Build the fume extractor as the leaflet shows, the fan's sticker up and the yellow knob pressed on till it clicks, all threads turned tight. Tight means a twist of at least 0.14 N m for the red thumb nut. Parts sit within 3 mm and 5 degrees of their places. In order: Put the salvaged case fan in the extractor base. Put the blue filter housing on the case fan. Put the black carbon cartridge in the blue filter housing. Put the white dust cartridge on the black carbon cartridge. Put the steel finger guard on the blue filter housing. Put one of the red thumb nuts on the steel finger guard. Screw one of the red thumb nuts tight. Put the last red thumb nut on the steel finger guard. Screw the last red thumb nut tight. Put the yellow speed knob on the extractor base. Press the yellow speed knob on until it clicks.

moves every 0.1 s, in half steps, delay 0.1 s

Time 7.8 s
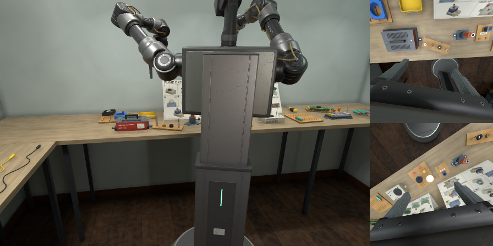C520 R565551628500600500401500512110e593467563 L462560610500600500599500488110e423476564

hold
B500500502
B502500506
B503500512
B505500518
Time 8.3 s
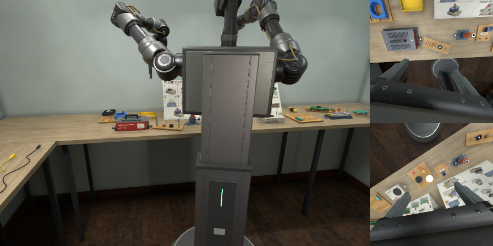C520 R564550629500600500401500511110e593467564 L461560609500600500599500489110e422476563

B507500525
L498500499 B509500530
R497500501 L498500499 B510500536
B511500541
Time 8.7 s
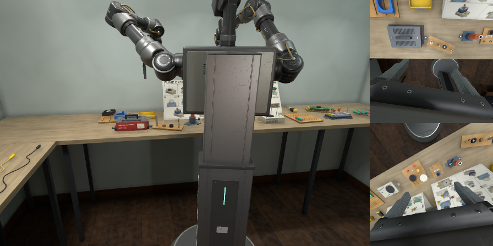C520 R555551633500600500400500505110e588467570 L453560607500600500600500495110e418476558

L498500499 B513501548
B515501553
B516501556
R497500501 B517501561
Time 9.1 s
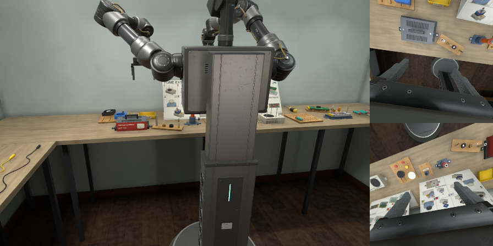C520 R532551639500600500401500490110e576467581 L435560597500600500599500511110e409476545

B518501566
L499500497 B519501569
B520501573
B521502577
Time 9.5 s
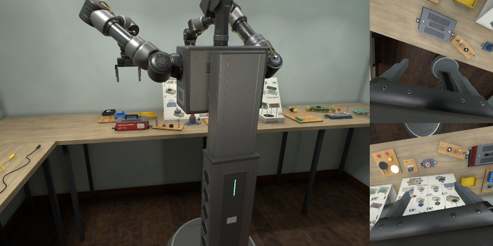C520 R502551642500600500404500470110e558467593 L416560582500600500595500530110e400476527

B522502581
B523502580
R499500497 B524502583
L501498498 B524502585
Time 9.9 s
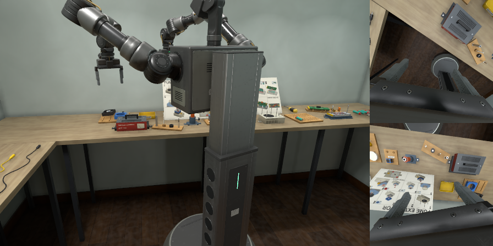C520 R467551638500600500414500449110e532467603 L397560559500600500586500551110e395476502

B524502588
B524502588
B524502588
B525502589
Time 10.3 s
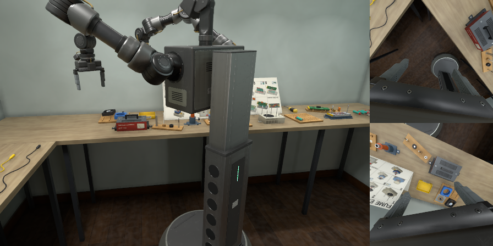C520 R430551623500600500430500429110e503467607 L383560530500600500570500572110e396476474

B525502588
B524502587
B523502585
B523502584
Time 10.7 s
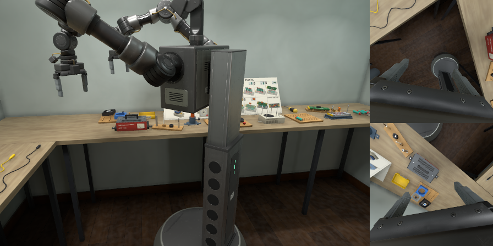C520 R398551601500600500451500413110e473467603 L376560498500600500549500587110e403476447

B523502581
R502498501 B522502579
B521502577
B520502572
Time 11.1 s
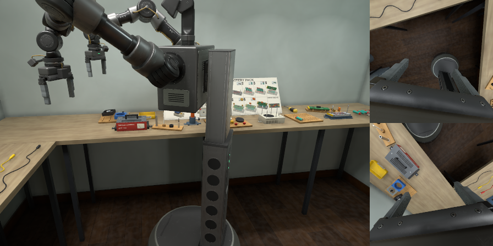C520 R375551573500600500473500404110e447467593 L378560468500600500527500596110e417476424

B520502570
L502500501 B518502565
B517502560
R501500503 B516502556
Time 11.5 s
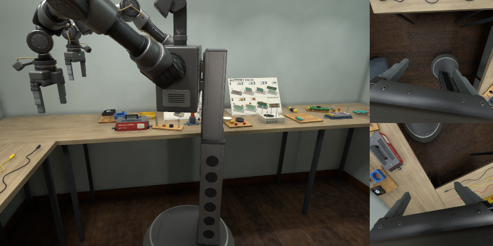C520 R363551548500600500490500400110e427467579 L384560446500600500509500600110e432476408

L499498502 B514502551
R501500503 B513502546
B511501541
B510501535
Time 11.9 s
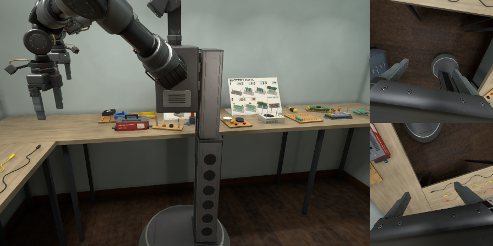C520 R355551524500600500508500400110e414467566 L393560427500600500492500600110e445476399

B508501530
B507501525
R501500503 B504501519
L501500503 B503501513
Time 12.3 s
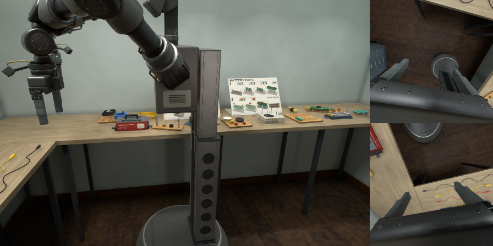C520 R352551512500600500516500401110e407467558 L399560418500600500484500599110e454476394

R500498504 L500498504
L498498504
hold
hold
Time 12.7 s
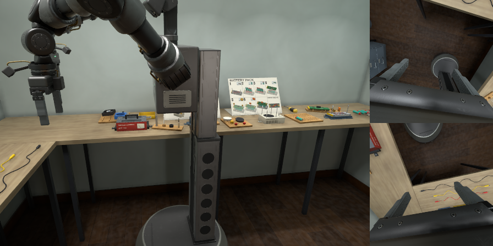C520 R352551510500600500517500401110e406467556 L400560417500600500483500598110e456476393

hold
R501508524500514500486 B500500500
R501516550500530500500
R499522569501538498500
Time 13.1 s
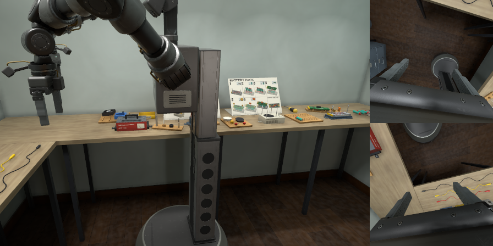C520 R352551512500600500514500401105e406467557 L400560416500600500483500598110e456476393

R499522571501540498500
R499522569501540498500
R500522567500540500500e480500563
R500522567500540500500e473510571
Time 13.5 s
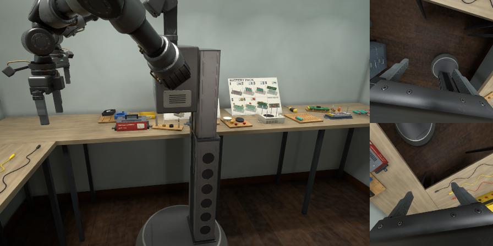C520 R352556526501600500486500401096e402465569 L400560417500600500483500598110e456476393

R502522568501540498500e469518576
R501524570501540498500e467526575
R499522571501540498500e469530576
R499522569503540499500e472530573
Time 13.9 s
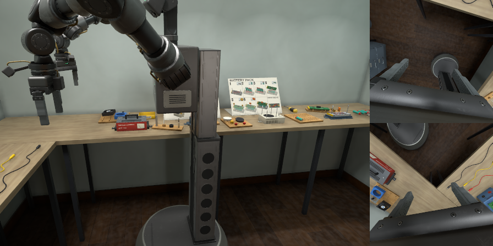C520 R352560540501600500458500409096e396468584 L400560417500600500483500598110e456476393

R500522567503540499500e477530571
R502524568503540499500e482532570
R502524568501540498500e484536569
R500522567501540498500e487536568
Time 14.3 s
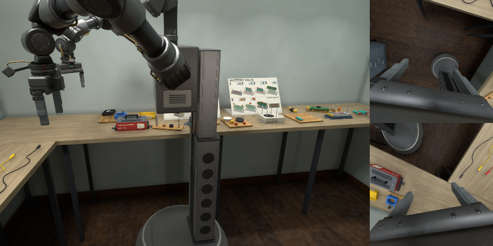C520 R352566556502600500431502428096e391475599 L400560417500600500483500598110e456476393

R500522567501538498500
R500522567503538499500
R499522569503540499500
R500522567503540499500
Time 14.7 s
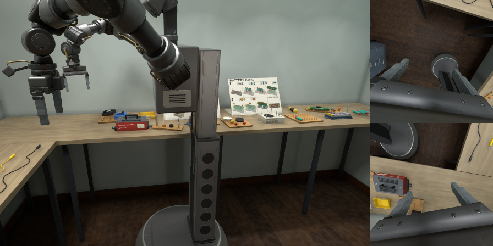C520 R351570568503600500415503447096e389481613 L400560417500600500483500598110e456476393

R500522567502540501500
R500522567503540499500
R501522570503540499500
R500522567503540499500
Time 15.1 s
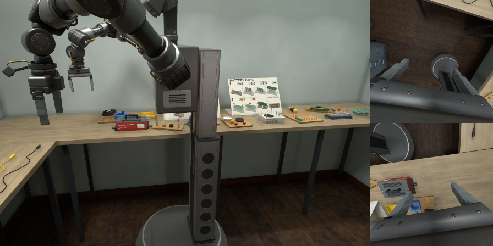C520 R351575584504600501403504477096e390485624 L400560417500600500483500598110e456476393

R500524567503540499500
R499522569503540499500
R501522570502540501500
R500522567502540501500
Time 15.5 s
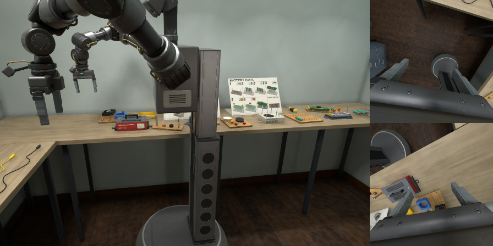C520 R351580598505600501400505506096e393490634 L400560417500600500483500598110e456476393

R500522567503538499500
R500522567503538499500
R500522567503540499500e517516533
R500522567503540499500
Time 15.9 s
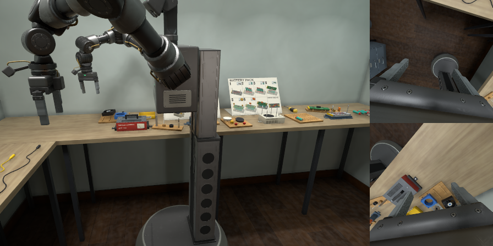C520 R351584612505600501406505533096e396495642 L400560417500600500483500598110e456476393

R500522567502540501500
R500524567504540502500
R500522567504540500500
R499522569503538499500
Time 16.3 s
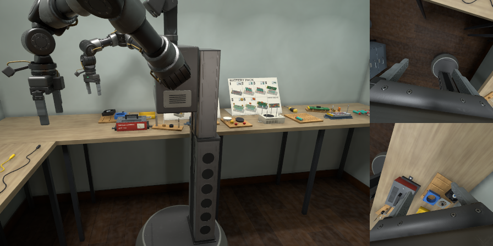C520 R351589624506600501417504556096e399499649 L400560417500600500483500598110e456476393

R500522567503538499500
R500522567504540500500
R500522567504540500500
R500524567503540499500
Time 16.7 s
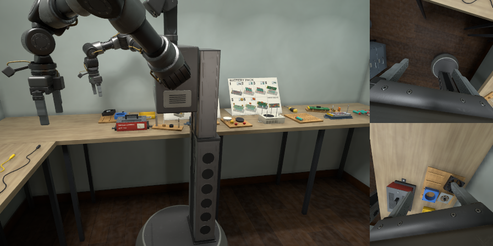C520 R350594640507600501439503580096e401504654 L400560417500600500483500598110e456476393

R501528570503540499500
R501530570504540500500
R500532567504538500500
R503538566504538500500
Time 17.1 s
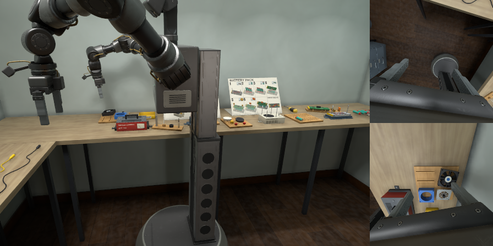C520 R350600654508600501465502594096e403509657 L400560417500600500483500598110e456476393

R505546567504540500500
R505556565505538498500e490552502
R505566561505534498500e487560499
R506564544503524497500
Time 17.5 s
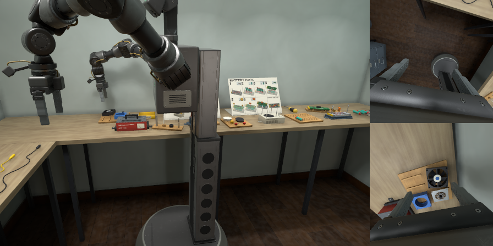C520 R351610668510599502491499600096e402517658 L400560417500600500483500598110e456476393

R506552526503514499500
R504536510503506499500
R504524502
R503516499e500516500
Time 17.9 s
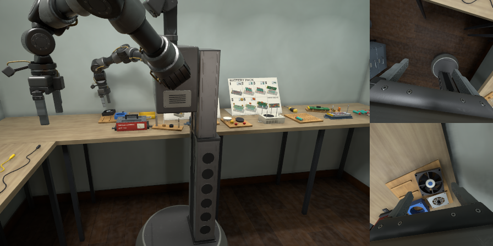C520 R352620673512599502501498600096e399526657 L400560417500600500483500598110e456476393

R502510501e501516503
R502506501e500510500 Le500500500
R500506500
hold
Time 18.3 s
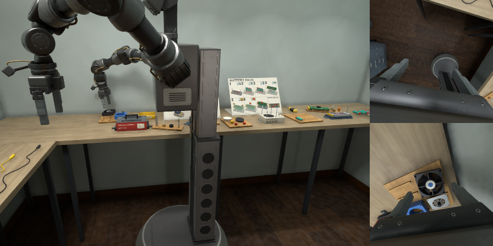C520 R352623673512599503501497600096e399528657 L400561417500600500483500598110e455475393

R499496497500500500500
hold
R502500501
hold
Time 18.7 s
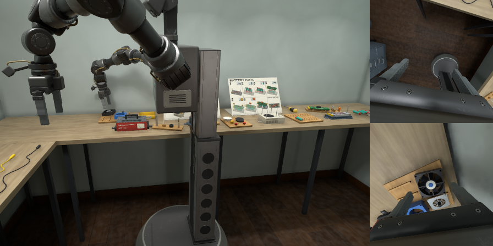C520 R352622673512599503501497600096e399529657 L400560417500600500483500598110e456476393

hold
R504520500
R508542497
R507552499497500501500
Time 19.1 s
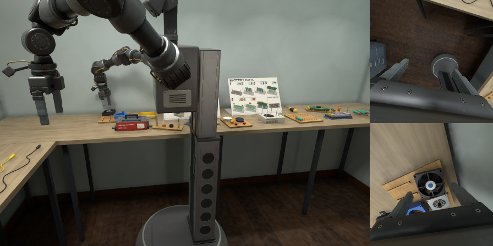C520 R353624673512599503501497600096e399529657 L400560417500600500483500598110e456476393

R504546500e502534501
R504534500e504532502
R504524500e502520501
hold
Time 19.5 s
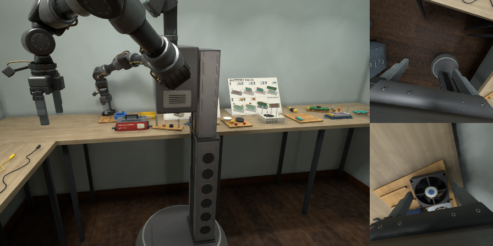C520 R354634673512599501501498600096e399536657 L400560417500600500483500598110e456476393

R502504501
R500500500
R500500500500500500471
hold
hold
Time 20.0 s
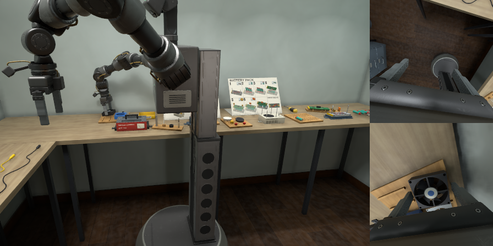C520 R354635673512599501501498600096e399537657 L400560417500600500483500598110e456476393

hold
hold
hold
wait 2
R498484499
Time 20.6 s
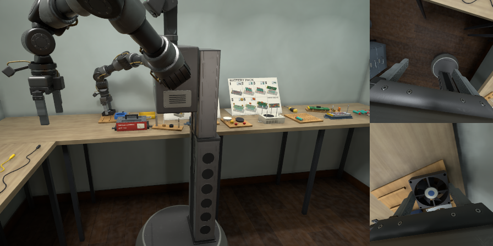C520 R354635673511599501501499600080e399537657 L400560417500600500483500598110e456476393

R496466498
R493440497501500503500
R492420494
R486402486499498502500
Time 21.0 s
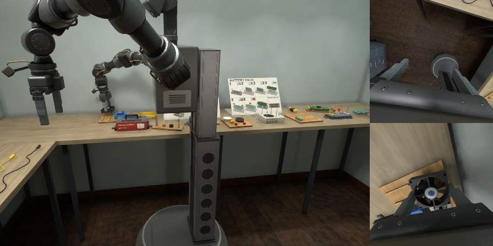C520 R353626672510599502501498600080e400533658 L400560417500600500483500598110e456476393

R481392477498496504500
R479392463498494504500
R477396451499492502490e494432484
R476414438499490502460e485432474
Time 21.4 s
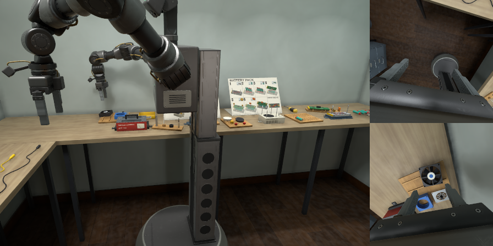C520 R349605666507600501498499600067e403522660 L400560417500600500483500598110e456476393

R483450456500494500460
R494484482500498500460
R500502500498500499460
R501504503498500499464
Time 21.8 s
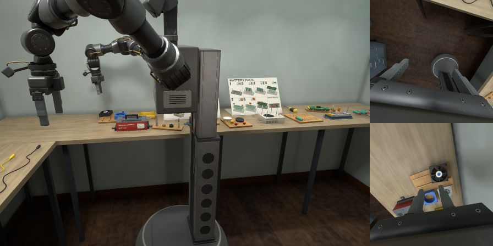C520 R346595659507600502494499600036e401513657 L400560416500600500483500598110e456476393

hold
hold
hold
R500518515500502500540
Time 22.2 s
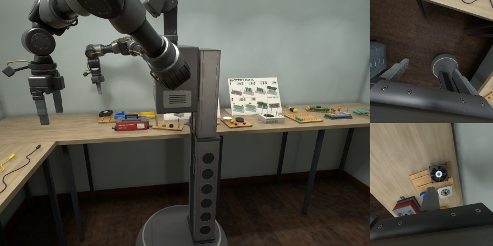C520 R347596659507600501494499600000e401513657 L400560417500600500483500598110e456476393

R501542533500504500540
R505570541501506498540
R506584537501506498540
R507580525501504498540
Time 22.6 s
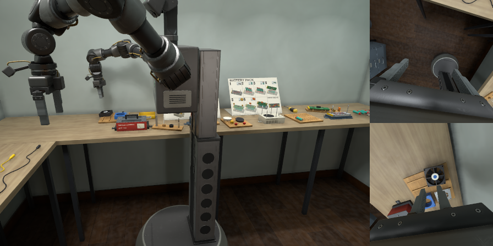C520 R347604665508600501496499600027e400518657 L400560417500600500483500598110e456476393

R507568514503502499540
R507550505503500499540
R505534504
R502524501500500500500
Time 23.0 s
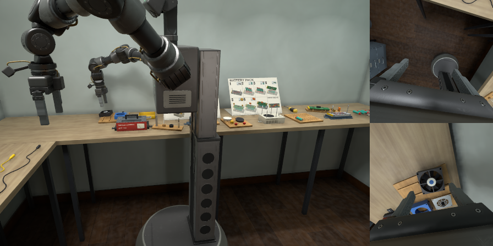C520 R348619668509600502498498600092e398526656 L400560417500600500483500598110e456476393

R502518501
R500512500
R502506501
R503504499
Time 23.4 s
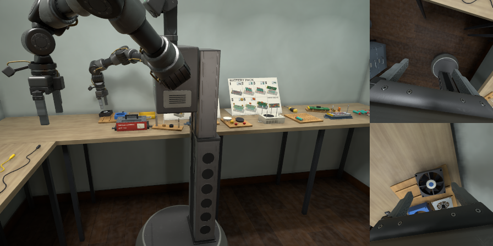C520 R349622669510600502498498600096e397528655 L400560417500600500483500598110e456476393

hold
R500502500
hold
hold
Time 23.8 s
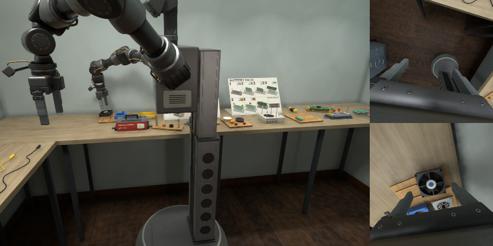C520 R349623668509600502498498600096e398529656 L400560417500600500483500598110e456476393

hold
R502520501
R504542502499502497500
R504550502
R502546501500500500500
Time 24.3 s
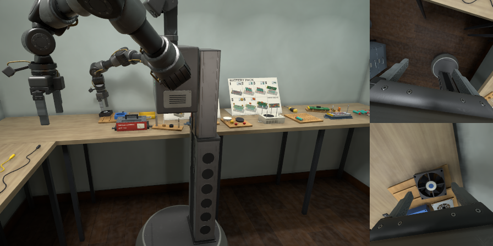C520 R349626669510600502498498600096e397532654 L400560417500600500483500598110e456476393

R503534499
R504524500
hold
hold
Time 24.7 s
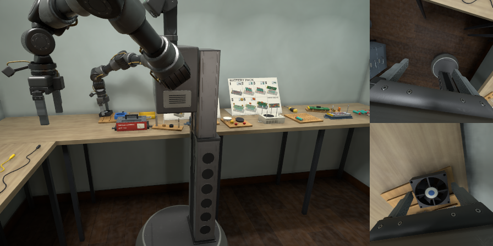C520 R350635669510599502499499600096e396536653 L400560417500600500483500598110e456476393

hold
R500500500500500500471
hold
hold
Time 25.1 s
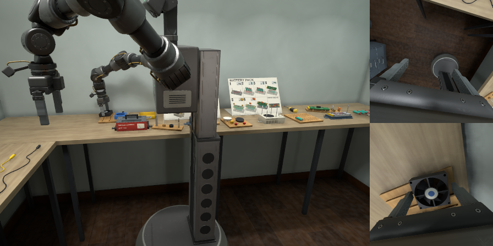C520 R350635669510599502499499600096e396537653 L400560417500600500483500598110e456476393

hold
hold
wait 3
R498486499
R498468499
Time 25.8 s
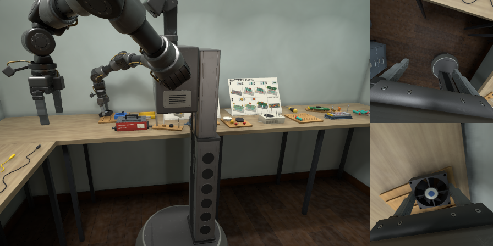C520 R350635669510599501499499600080e396537653 L400560417500600500483500598110e456476393

R494444498499500502500
R493428497
R489410489499498502500
R488398482499498502500
